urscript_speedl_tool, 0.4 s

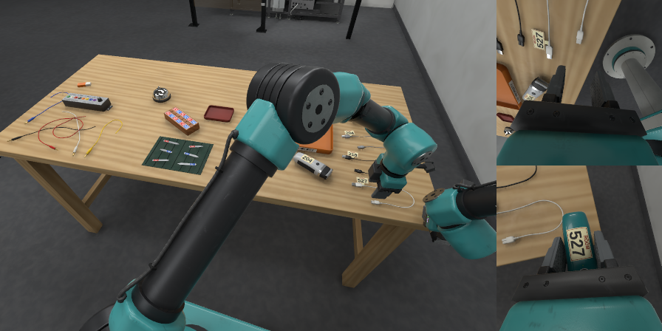R 545 650 378, 33 67 66, 94 -18 -29, 47. L 382 612 447, 2 99 11, -12 11 -99, 44. Camera 718, 0 76 66, 100 0 0

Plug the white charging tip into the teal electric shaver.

speedl(in_tool([-0.008, -0.002, -0.010, 0.01, 0.00, -0.01]), a=5) # right
rq_move(171) # right
speedl(in_tool([0.118, -0.025, 0.105, 0.00, 0.00, 0.00]), a=5) # left
rq_move(173) # left
